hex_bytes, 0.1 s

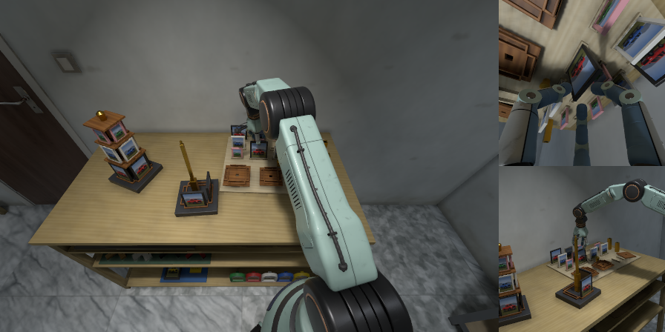R 45 624 752, 15 97 19, 1 -20 98, 33, tips 0 -25 147, 21 12 147, -21 12 146. Base. Head -34 47. Camera 764, 0 73 68, 100 0 0

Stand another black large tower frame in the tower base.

8027FD808800800800D368007C0825874846832795848832800800800800800
